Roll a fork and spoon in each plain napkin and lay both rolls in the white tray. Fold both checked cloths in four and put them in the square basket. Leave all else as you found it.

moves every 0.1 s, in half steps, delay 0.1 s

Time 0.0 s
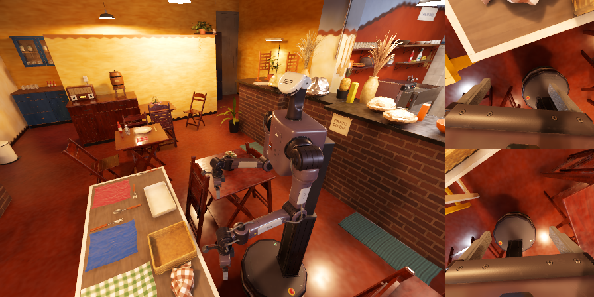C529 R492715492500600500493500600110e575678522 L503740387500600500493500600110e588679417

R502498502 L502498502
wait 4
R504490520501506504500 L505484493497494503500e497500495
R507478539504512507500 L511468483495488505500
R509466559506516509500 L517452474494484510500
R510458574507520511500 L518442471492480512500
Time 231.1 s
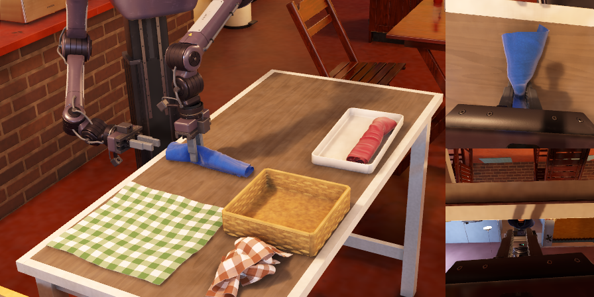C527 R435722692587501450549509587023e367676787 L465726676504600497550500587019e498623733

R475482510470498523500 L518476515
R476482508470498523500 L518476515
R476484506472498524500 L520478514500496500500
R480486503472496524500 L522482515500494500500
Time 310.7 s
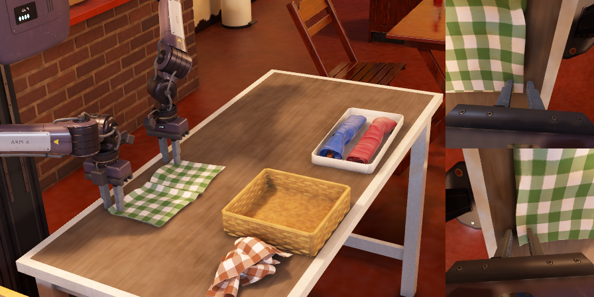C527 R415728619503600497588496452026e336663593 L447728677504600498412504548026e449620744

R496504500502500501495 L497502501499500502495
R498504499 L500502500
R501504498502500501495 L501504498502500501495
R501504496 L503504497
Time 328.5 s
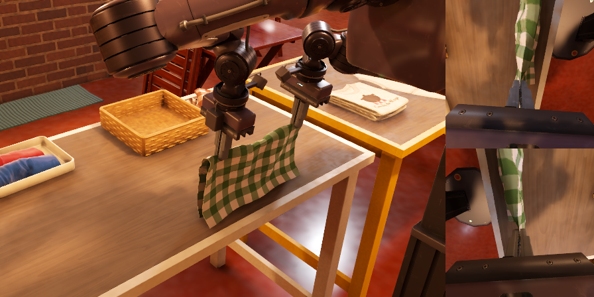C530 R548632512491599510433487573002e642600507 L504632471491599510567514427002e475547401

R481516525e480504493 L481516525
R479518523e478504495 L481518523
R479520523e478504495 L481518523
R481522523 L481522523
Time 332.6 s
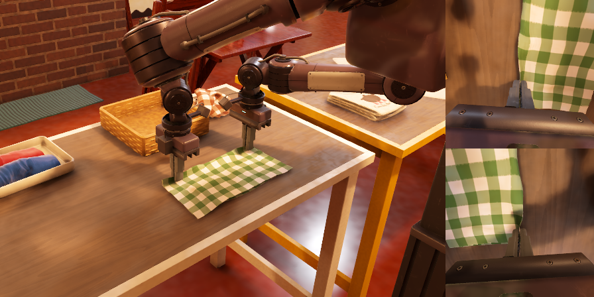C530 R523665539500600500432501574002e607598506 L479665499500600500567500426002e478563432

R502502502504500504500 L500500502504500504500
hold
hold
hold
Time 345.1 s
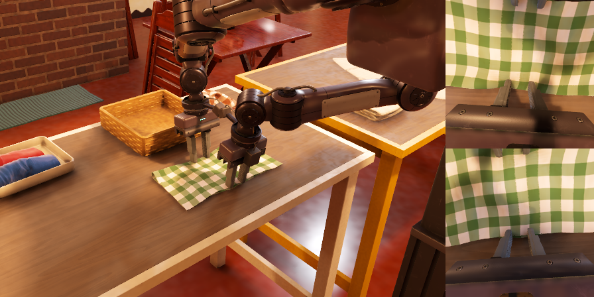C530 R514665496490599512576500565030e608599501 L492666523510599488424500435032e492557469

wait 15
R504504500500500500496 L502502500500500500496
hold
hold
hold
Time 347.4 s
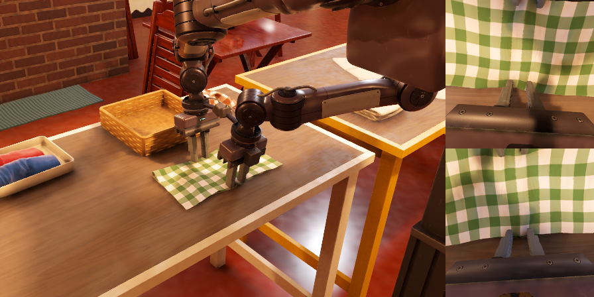C530 R514665496490599512576500565027e608599500 L492666523510599488424500435025e493557469

R504506502500500500496 L504502498500500500497
hold
hold
hold
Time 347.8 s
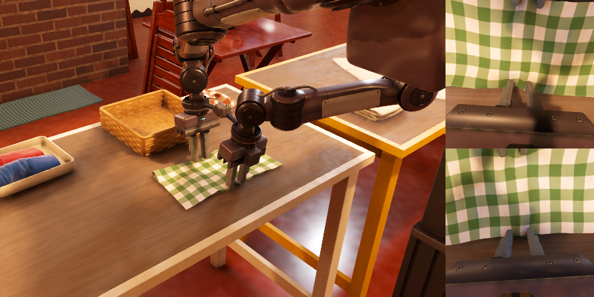C530 R514665496489599512576500565027e608599500 L492666523510599488424500435022e493558469

hold
hold
R504506500500500500496 L502502498500500498497
hold
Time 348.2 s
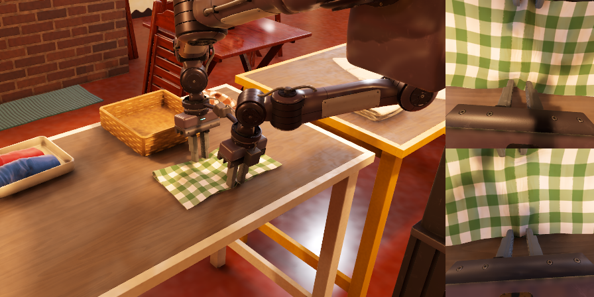C530 R514665496489599512576500565023e608599500 L492666523510599488424499435022e493557469

hold
hold
hold
hold
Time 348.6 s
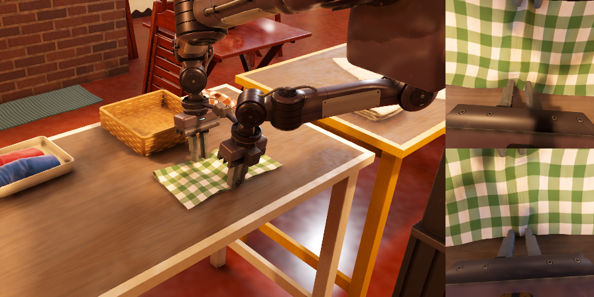C530 R514665496489599512576500565019e608599500 L492666523510599488424500435019e493558470

R506506500500500498496 L504502498502500500496
hold
hold
hold
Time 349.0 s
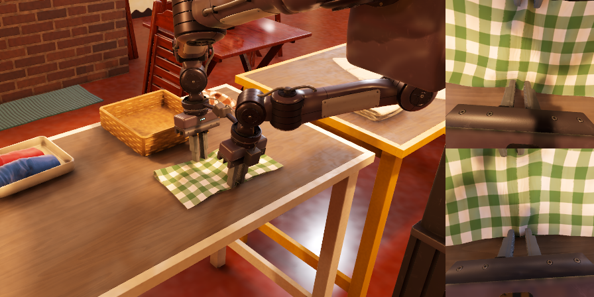C530 R514665496490599512576500565019e608599500 L492666523510599488424500435015e492557469

R506506500500500500497
hold
hold
hold
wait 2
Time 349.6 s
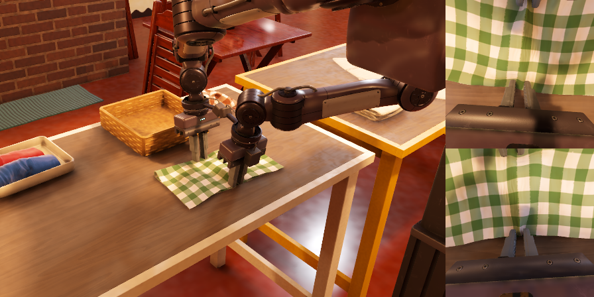C530 R514665496489599512576500565013e608599501 L492666523510599489424500435015e492557469

R504506502500498498503
hold
R506506500500500500500
hold
hold
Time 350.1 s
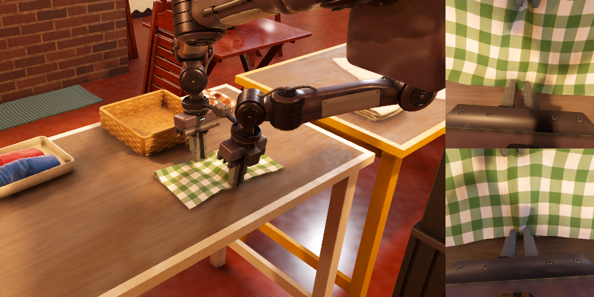C530 R514665496489599512576500565016e608599500 L492666523510599489424500435015e492557469

R504506500500500498495 L504502498500500500496
hold
R506506502500500500500
hold
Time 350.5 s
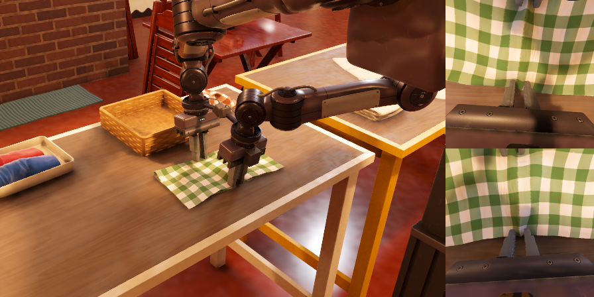C530 R514665496490599512576500565016e608599500 L492666523510599488424500435015e492557469

R504506500
hold
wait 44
R504506500500500500497 L504502500500500500497
R504506500500500500497 L504502500500500500504
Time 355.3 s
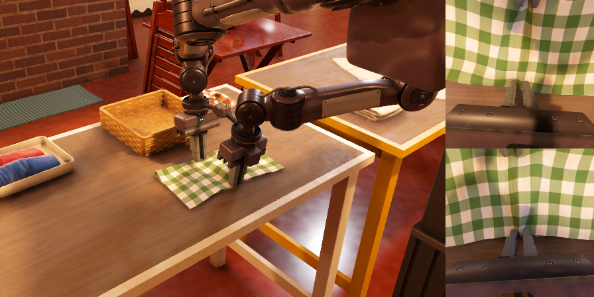C530 R514665496489599512576500565011e608599501 L492666523510599488424500435012e492557469

R504506500500500500497
R504506500500500498504
R504506500500500498504 L502502498500500498504
R506506500500500500504
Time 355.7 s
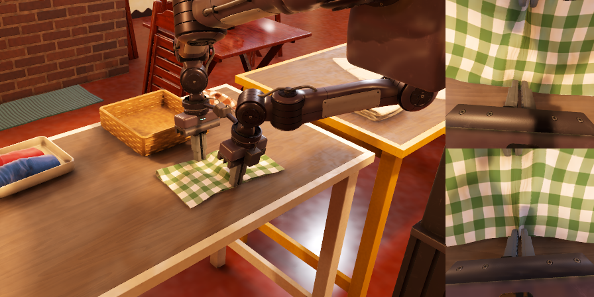C530 R514665496490599512576500565005e608599501 L492666523510599488424500435006e492557469

R506506500500500500504 L504502498500500500490
hold
R504506500500500498504
hold
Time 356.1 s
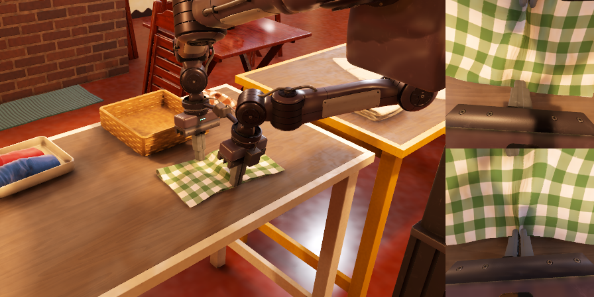C530 R514665496489599512576500565003e608599501 L492666523510599488424500435000e492557469

hold
hold
L504498498
L504492498
L502486500
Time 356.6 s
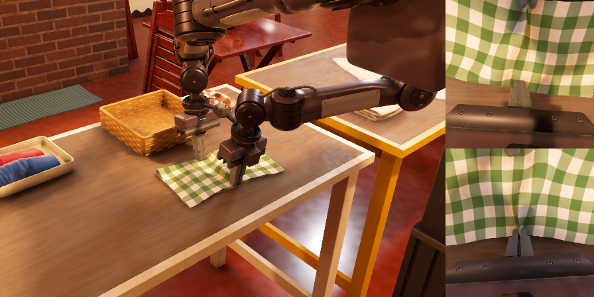C530 R514665496490599512576500565003e608599501 L492665523510599488424500435000e492557469

R506506500500500500500 L502482500500500500510
L504482498500502500507
L508486498500502500516
L510488498500504500500
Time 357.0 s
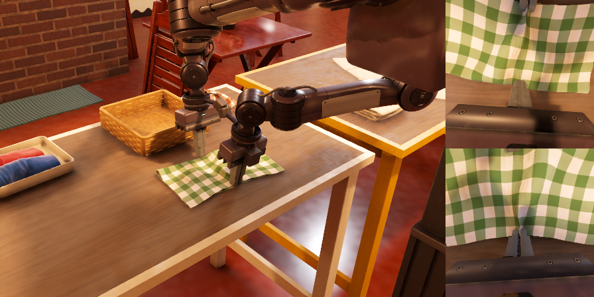C530 R514665496489599512576500565003e608599501 L492662523510599488424500435000e490556468

L512490498502506500519
L514492500502508502500
L514494500500508502522
L516492501500508500500
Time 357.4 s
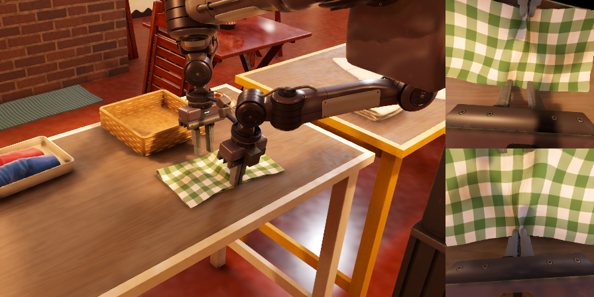C530 R514665496490599512576500565003e609599501 L495660523509599489420500439034e489555467

L514492500502506500505
L512494498502506500500
L508496498
hold
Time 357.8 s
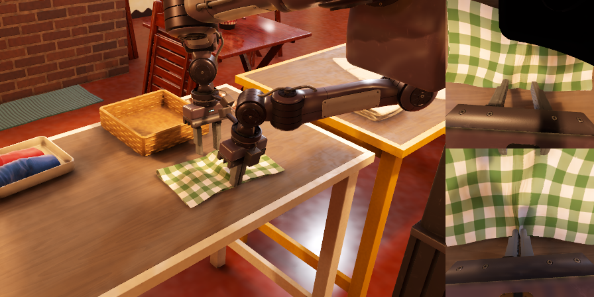C530 R514665496489599512576500565003e608599501 L497659523508599489418501443042e488554467

hold
L502504496500502502500
L504510494502502502500
L504516494504502502500
L502518494504502502500
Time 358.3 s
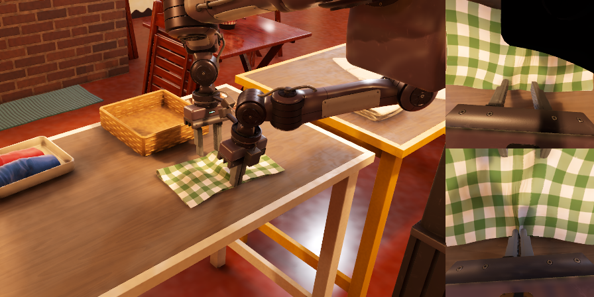C530 R514665496489599512576500565003e608599501 L497660523507599490417500444042e488555466

L502516496
L502514496502500502500
L502512498
L502508498
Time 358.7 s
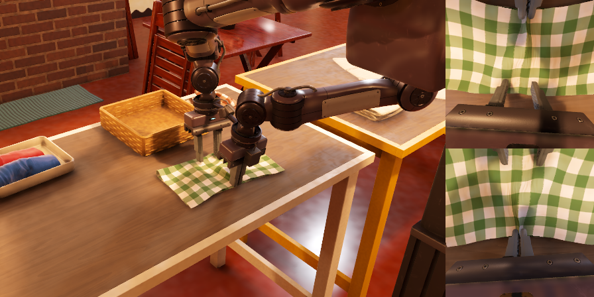C530 R514665496489599512576500565003e608599501 L497664522506599491417500445042e488556465

L502506500
L502504500
hold
hold
